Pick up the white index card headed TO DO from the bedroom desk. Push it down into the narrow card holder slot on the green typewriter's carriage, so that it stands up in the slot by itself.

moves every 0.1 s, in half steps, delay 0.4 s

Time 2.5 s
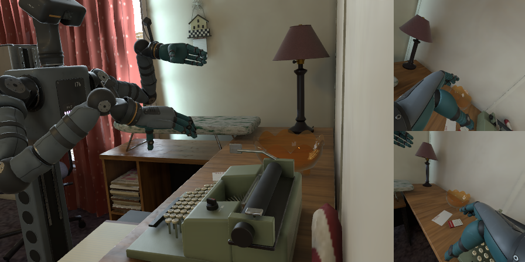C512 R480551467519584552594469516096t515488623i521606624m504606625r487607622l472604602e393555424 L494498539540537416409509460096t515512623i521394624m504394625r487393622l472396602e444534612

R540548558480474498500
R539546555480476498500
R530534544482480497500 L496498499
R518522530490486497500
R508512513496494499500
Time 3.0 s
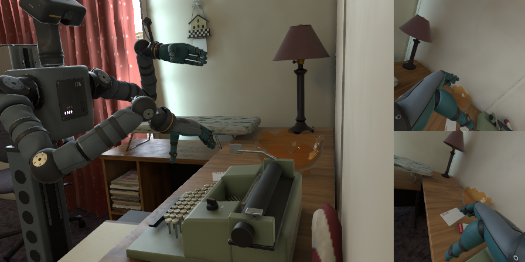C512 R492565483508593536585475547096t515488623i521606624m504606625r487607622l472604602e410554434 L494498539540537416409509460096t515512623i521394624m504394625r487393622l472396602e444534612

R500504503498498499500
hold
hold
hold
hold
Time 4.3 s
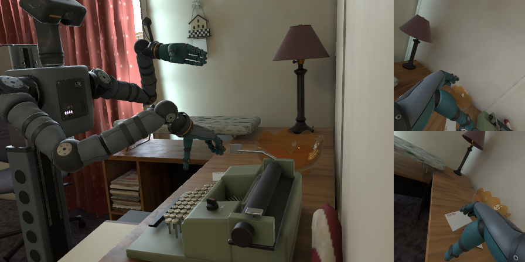C512 R498573492505596526577480561096t515488623i521606624m504606625r487607622l472604602e419551443 L494498539540537416409509460096t515512623i521394624m504394625r487393622l472396602e444534612

Rt550582467i505530479m500539482r496528485l494509493
Rt510587453i505527478m500535479r496531480l490516486
Rt485561464i503516485l491516485
Rm501509492r498511489l494511489
Rl497505494
Rt492504499l498503496
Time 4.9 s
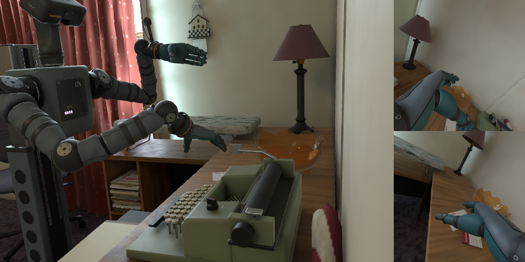C512 R498573492505596526577480561073t575540612i524627613m504630619r486621616l470607601e419551443 L494498539540537416409509460096t515512623i521394624m504394625r487393622l472396602e444534612

Ri500501498l499503496
Rl499502497
Rt499501499l500502497
Ri500500499l500501499
Ri500500499l500502497
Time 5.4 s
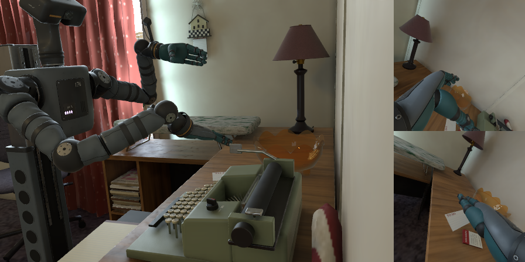C512 R498573492505596526577480561031t557602576i527643598m505654602r482645597l460621588e419551443 L494498539540537416409509460096t515512623i521394624m504394625r487393622l472396602e444534612

R500504500
R502512501i500501499
R508528506i500504495
R515546510
R518560516
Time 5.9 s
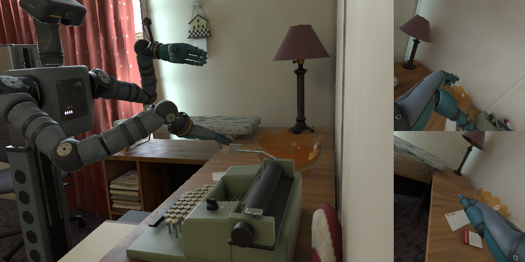C512 R498573492505596526577480561028t555604575i526639602m505654602r482645597l460622587e419551443 L494498539540537416409509460096t515512623i521394624m504394625r487393622l472396602e444534612

R521566515
R520564514i501503496
R513558512
R507546507
R502532501
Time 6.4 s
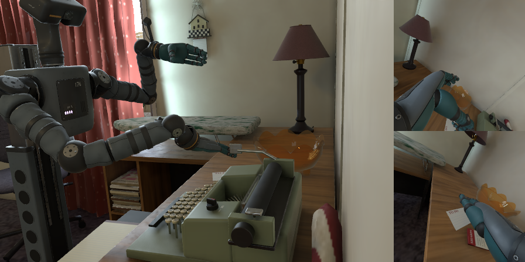C512 R502585495504596526577480561028t555604575i526640601m505654602r482645597l461621587e420553447 L494498539540537416409509460096t515512623i521394624m504394625r487393622l472396602e444534612

R498522499i500503496
R497514500
R497506500
hold
hold
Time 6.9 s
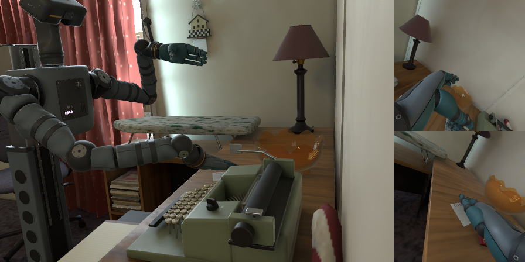C512 R506598497505596526577480561028t555604575i527640601m505654602r482645597l461621587e422555454 L494498539540537416409509460096t515512623i521394624m504394625r487393622l472396602e444534612

Ri498495505m500501498l502497504
Ri497495505l504497504
Ri497495505m500500499l503497504
Ri498495504m500499501l502497503
Ri498495504l501497503
Ri498496503l501497503
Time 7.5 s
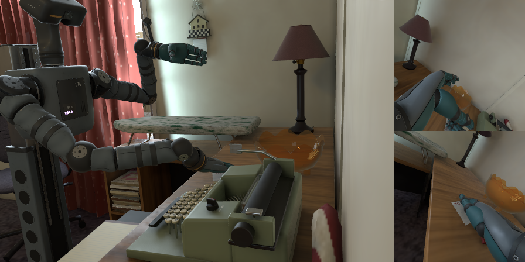C512 R506599497505596526577480561027t555604575i525637605m505654602r482645597l462619590e422556455 L494498539540537416409509460096t515512623i521394624m504394625r487393622l472396602e444534612

Ri498498501l501497503
Rl501497503
hold
Ri499498502
Ri499498502
Rl500499501
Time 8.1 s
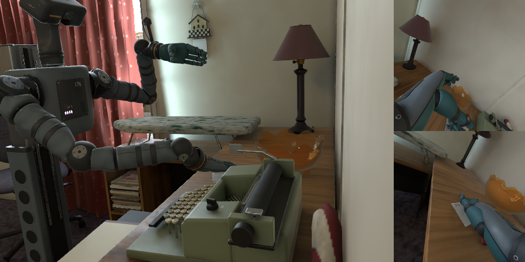C512 R506599497505596526577479561024t555604575i522633608m505653602r482645597l465614595e422556455 L494498539540537416409509460096t515512623i521394624m504394625r487393622l472396602e444534612

Rl499499501
Ri499498502
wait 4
Re505490493
Re507482483
Re510476480
Re510474483
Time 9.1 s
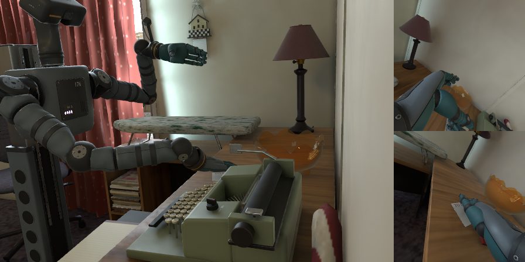C512 R506599497506596527577479561024t555604575i522632609m505653602r482645597l465613596e422556455 L494498539540537416409509460096t515512623i521394624m504394625r487393622l472396602e444534612

Re510474485
Re510474485
Re511472488
Re511472491
R495504497e510474493
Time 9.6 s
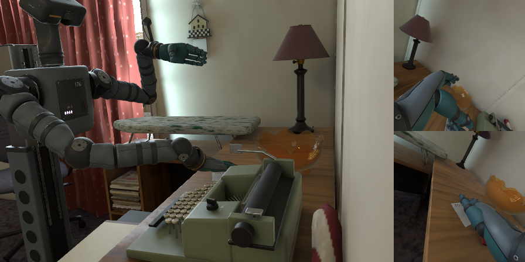C512 R506599497506596527577479561024t555604575i521632609m505653602r482645597l465613596e423552450 L494497539540537416409509460096t515512623i521394624m504394625r487393622l472396602e444534612

R493506500499504502500e505484493
R488508506499508502500
R477508518498516503500i500497502
R466508530499522504500
R459508540499524504500e492500484
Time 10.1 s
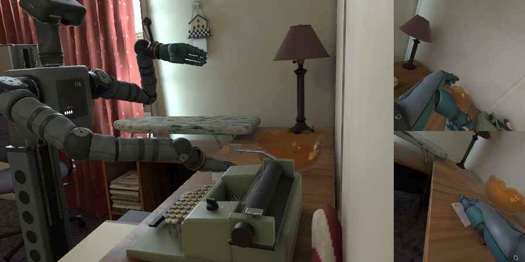C512 R506599497506596527576479561024t555604575i521632609m505653602r482645597l465613596e425545446 L494498539540537416409509460096t515512623i521394624m504394625r487393622l472396602e444534612

R458508541499526504500i502496503
R460508542499528504500
R459508547499530504500l500498501
R458508551499532504500
R461506551500532503500
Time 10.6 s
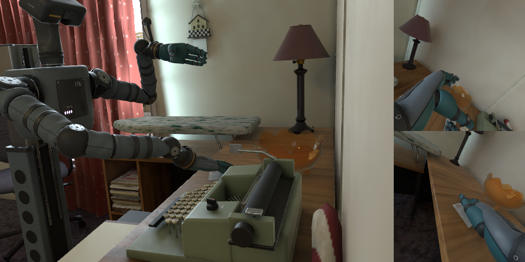C512 R501599503510596525585478548024t555604575i520633608m505653602r482645597l465614595e423543440 L494498539540537416409509460096t515512623i521394624m504394625r487393622l472396602e444535612

R462508549500532503500l499499501e496538546
R464508550499534504500
R465506549499534504500i500498502
R469506544500532503500
R472504539500526503500i500496503
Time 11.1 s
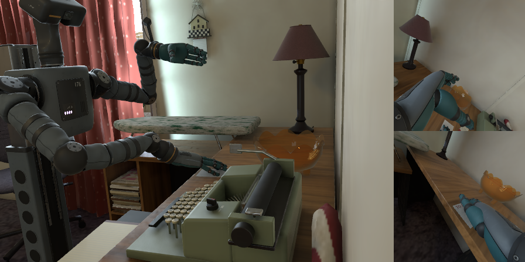C512 R493599513517596522594478524024t555604575i521632609m505653602r482645597l465613596e418555446 L494497539540537416409509460096t515512623i521394624m504394625r487393622l472396602e444534612

R480504528502518504500e506504539
R487504515500510503500l500498502e509496521
R493504507500504503500e505496511
Ri500497502e503498507
hold
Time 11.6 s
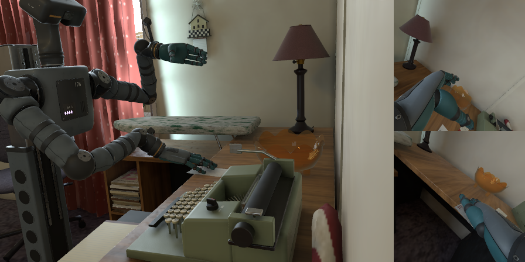C512 R485599526523596516597478493024t555604575i521632609m505653602r482645597l464614595e417563460 L494497539540537416409509460096t515512623i521394624m504394625r487393622l472396602e444534612

hold
R496492499500498500500i505512488l495512487e511490495
R496478499500496497500i505513486l495510488e514484490
R495458497497492488500i505511489l496508490e509486484
R490448493495488477500i502503496l499501498e503488475
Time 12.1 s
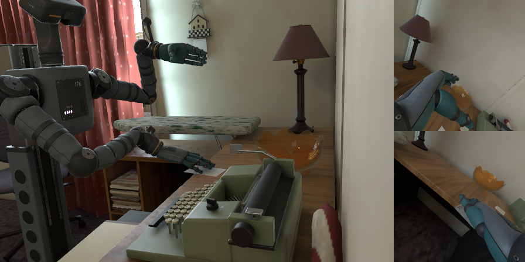C512 R484599528524596515597478488024t555604575i522632609m505653602r482645597l464614595e418562463 L494498539540537416409509460096t515512623i521394624m504394625r487393622l472396602e444534612

R487456491494484471500l501500501
R488468489493484468500i499499501
R489476487492484467500
R487478488492482467500
R488478486492482470500
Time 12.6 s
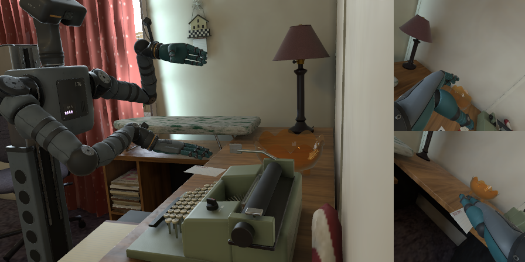C512 R483590528535593514594465496030t555604575i527644596m505653602r482645597l459623584e420559458 L494497539540537416409509460096t515512623i521394624m504394625r487393622l472396602e444534612

R489480487494484471500
R491486491495490479500
R493494495498494489500e498494489
R497496498499496494500
R500498497500498497500
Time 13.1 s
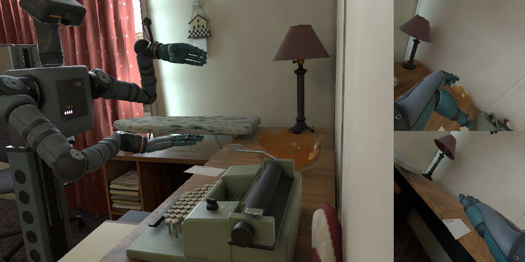C512 R481583524559580515578440514030t555604575i526644597m505653602r482645597l460623585e416559448 L494497539540537416409509460096t515512623i521394624m504394625r487393622l472396602e444534612

hold
R497500498
hold
hold
Rl499501498
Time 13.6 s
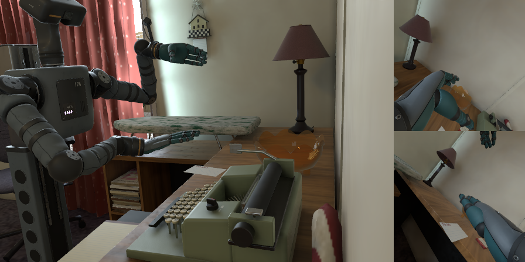C512 R481581523565574516572433519030t555604575i526644597m505653602r482645597l460623585e414558445 L494498539540537416409509460096t515512623i521394624m504394625r487393622l472396602e444534612

Rt510493503i499495505m500498502r500500501
Rt523469519i498488512m499487511r501494506l500501499
Rt515439537i496474521m499474518r503486512l503496505
Rt481415545i496471520m499463518r504478517l508489511
Rt441415531i497480513m500469512r504475515l509486513
Rt445442512m500481505l508486511
Rt469472500i499493503m500491502r501486506
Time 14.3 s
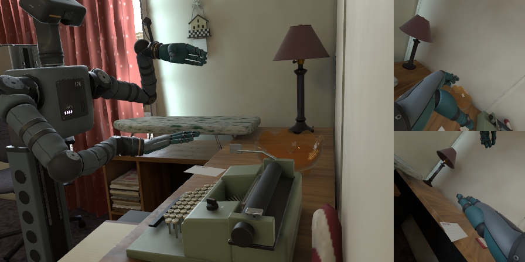C512 R480582523565575516572433519033t566595579i525638602m505649606r482644599l460622586e414559445 L494498539540537416409509460096t515512623i521394624m504394625r487393622l472396602e444534612

Rt488489497r500491503l502496503
Rt495502500i500493502m500496500r500491502l501497502
R498502499501498498500t496509501i500491502m500491500r500489501l501494503
R499504494501496496500t499515501i500487501m500488500r500486501l501491505
R500510490503492492500t500512500i500486501m500488500r500487500
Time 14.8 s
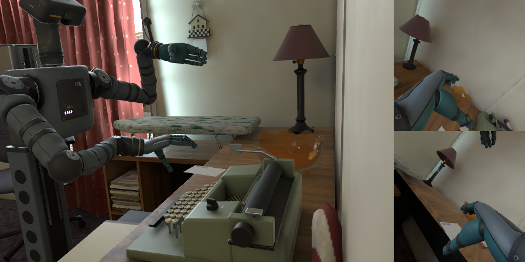C512 R480582523565575516572433519096t520492624i521610623m504608625r487613619l471606601e414559445 L494498539540537416409509460096t515512623i521394624m504394625r487393622l472396602e444534612

R501516488505486489500t500509499i500488500m500488500r500488500l501495502
R503522485506482485500t500509499i500488500m500488500r500488500l501493503
R506524482507482483500t500513500i500489500m500488500r500488500l500492502
R506526482507480483500t500513500i500488500m500488500r500488500l500488502
R507524483507480483500t500511500i500488500m500488500r500488500l500487500
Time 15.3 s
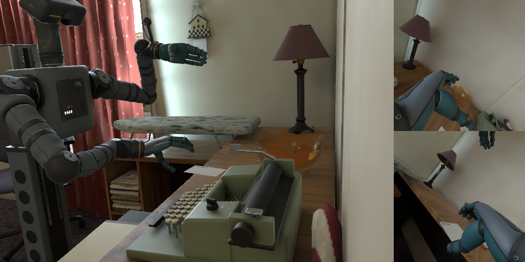C512 R481583522566572519569431520075t515504625i521592625m504594625r487594622l472597606e413559443 L494498539540537416409509460096t515512623i521394624m504394625r487393622l472396602e444534612

R513522489507484487500t500509500i500489500m500488500r500489500l500489500
R517518497504486491500t500501500i500494500m500495500r500495500l500489500
R516510504502492494500t500502500i500497500m500496500r500497500l500495500
R516502509t500499500m500499500l500495500
R516500509501500498500t500505499i500496499m500498499
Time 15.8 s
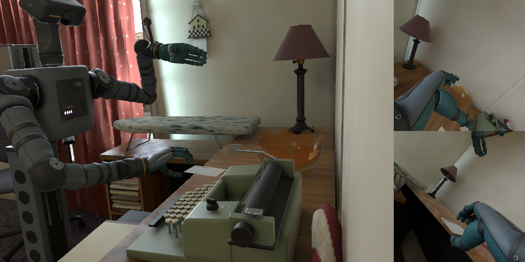C512 R483589519571560536554420527040t515520624i521574626m504576625r487575622l473581609e405561438 L494498539540537416409509460096t515512623i521394624m504394625r487393622l472396602e444534612

R513498507t500501500i500500499m500499500r500499500
R508498503t500503500i500498500m500499500
R503498502t501509498i500496499m500497499
Rt500501500i500501500m500499500
Rm500501500
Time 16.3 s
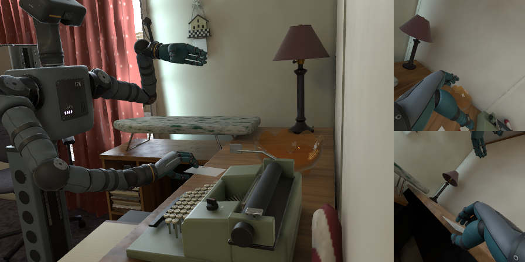C512 R488592520572556541548417528028t515524624i521567625m504568625r487568622l472570609e408562441 L494498539540537416409509460096t515512623i521394624m504394625r487393622l472396602e444534612

Ri500504501
hold
Rt500501500i500499500m500498500r500497500l500497500
Rt500504500i500495500m500496500r500495500l500495500
Rm500496500r500495500l500495500
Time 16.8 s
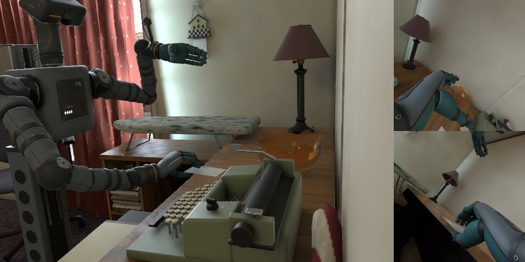C512 R489592521572556541548417528021t516530623i521565625m504566625r487568622l472570609e409562442 L494498539540537416409509460096t515512623i521394624m504394625r487393622l472396602e444534612

Rt500504500i500496500m500496500r500495500l500495500
Rt500503500i500495500m500496500r500495500l500495500
Rt500503500i500495500m500496500r500495500l500495500
Rt500503500i500495500m500496500r500495500l500494500
Rt500503500i500495500m500496500r500495500l500494500
Rt500504500i500495500m500496500r500495500l500494500
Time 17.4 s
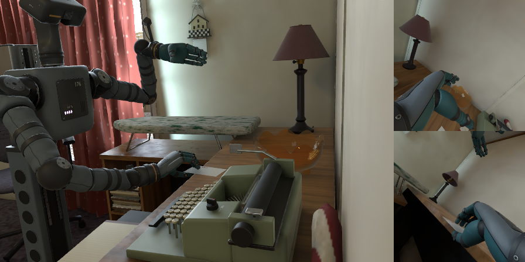C512 R489592521572556541548417528017t515531624i521563625m504563625r487562622l472564609e408562442 L494498539540537416409509460096t515512623i521394624m504394625r487393622l472396602e444534612

Ri500495500m500495500r500495500
Ri500499500m500495500
Rt499499500m500495500r500499500
Rt500505498i500496498m500500499r500498499l501497500
Rt501514496i500492497m500498498r501497499
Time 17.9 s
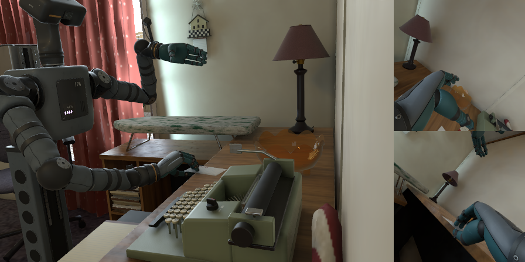C512 R489592521572556541548417528006t516535624i521555626m504557625r487554622l472555609e408562442 L494498539540537416409509460096t515512623i521394624m504394625r487393622l472396602e444534612

Rt502521492i499489496m500497497r501497499
Rt502520493i499489496m501495498r501496498
Rt502517494i499489496
hold
hold
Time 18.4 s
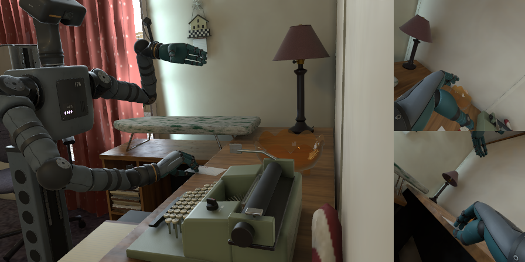C512 R489592521572556541548417528003t515536624i521553625m504555625r487552622l472551610e408562442 L494498539540537416409509460096t515512623i521394624m504394625r487393622l472396602e444534612

R498496499
R496486499
R494470498
R493454495e505480479
R494438491498504503500i498488495m500496498e510470473
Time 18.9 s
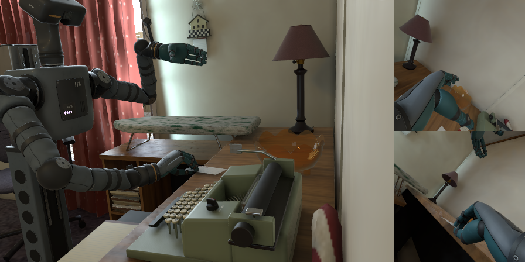C512 R489591521573555541547416528000t516539623i522553626m505554625r488552622l473550609e409562442 L494498539540537416409509460096t515512623i521394624m504394625r487393622l472396602e444534612

R493430485495510507500e515462472
R495428479493514510500e523450472
R495434477491518513500
R496454482490516510500
R497472488493510507500
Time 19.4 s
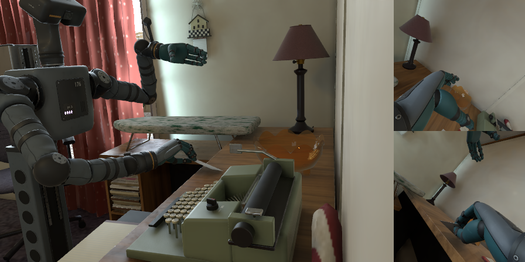C512 R489579520572557539550418528000t516541623i521552625m505552624r488550621l473550609e409558437 L494498539540537416409509460096t515512623i521394624m504394625r487393622l472396602e444534612

hold
Ri500486495l500499500
hold
hold
R500488490499502502500
